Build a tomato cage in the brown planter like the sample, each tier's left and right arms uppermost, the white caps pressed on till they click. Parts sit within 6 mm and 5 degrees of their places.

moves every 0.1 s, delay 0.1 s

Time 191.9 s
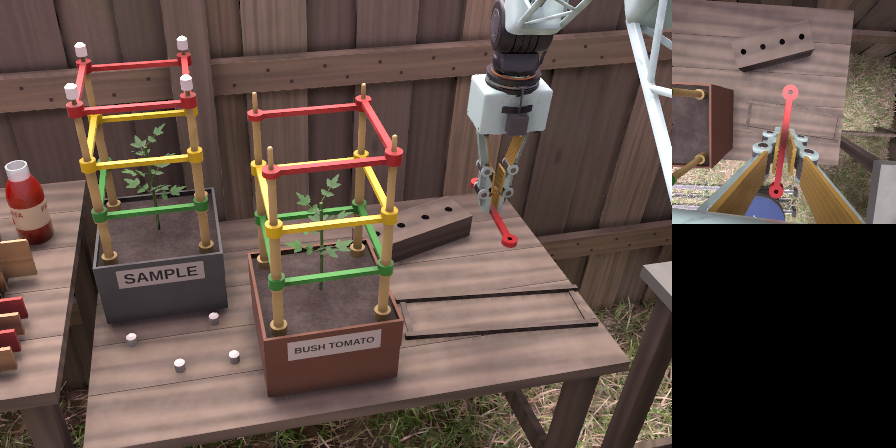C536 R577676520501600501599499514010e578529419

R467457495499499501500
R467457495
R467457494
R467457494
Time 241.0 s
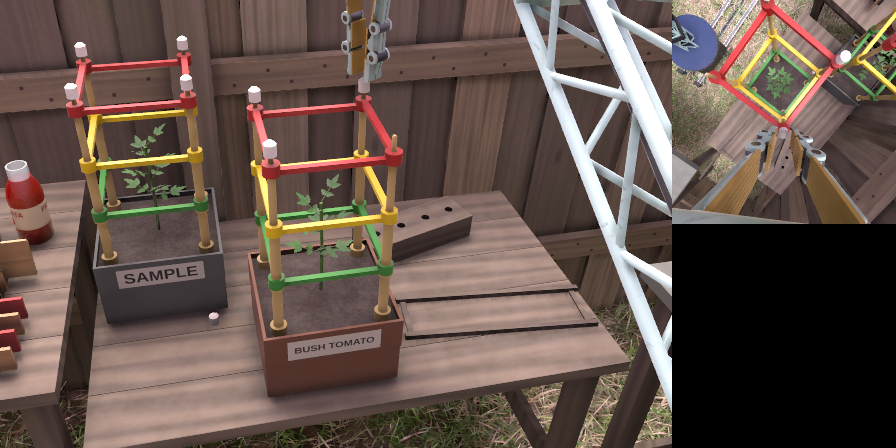C536 R516613525500600501432499573027e546523410

R500501500499500500473
hold
R500500500500500500500
hold
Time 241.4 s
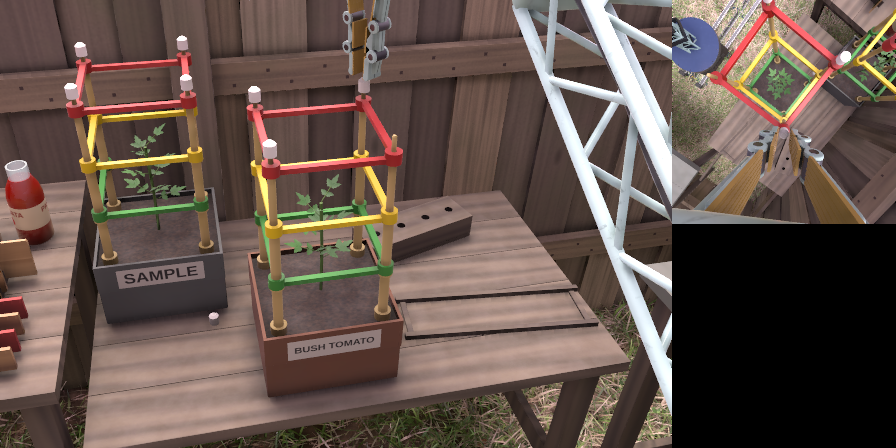C536 R516613525500600500432500573015e546524411

hold
hold
R500501500
R500507500
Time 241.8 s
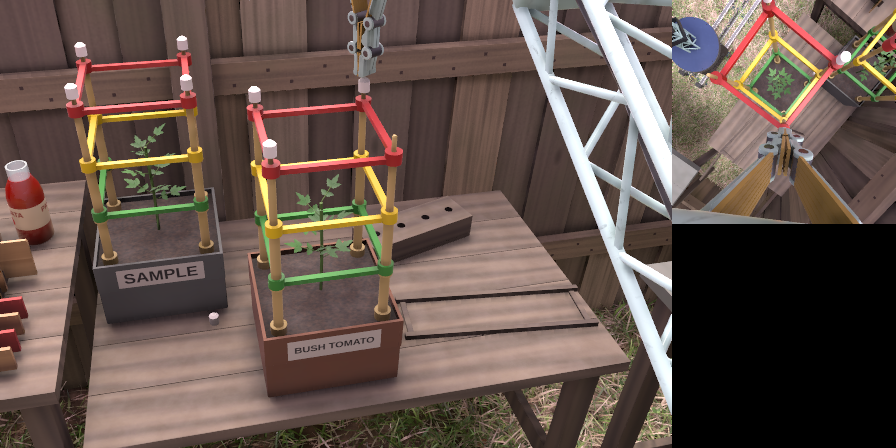C536 R516613525500600500432500573000e546523410

R500514500
R500517500
R500517500
R500518501
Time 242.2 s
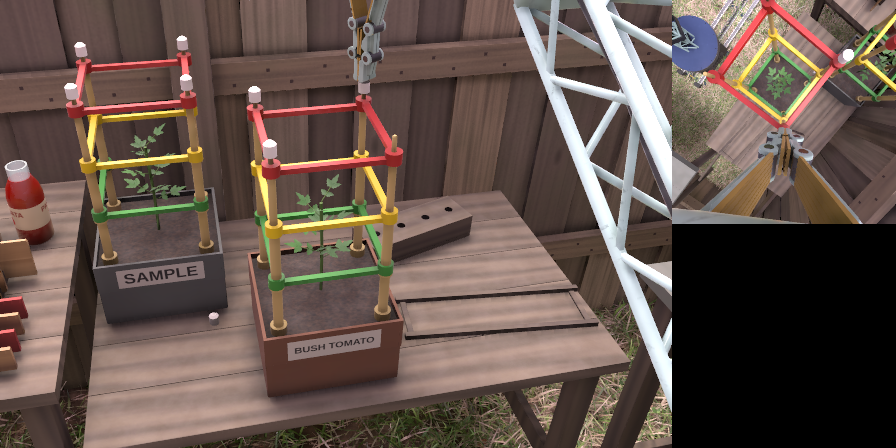C536 R516615525500600501432499573000e546523410

hold
R500518500
hold
R500515500
R500504501
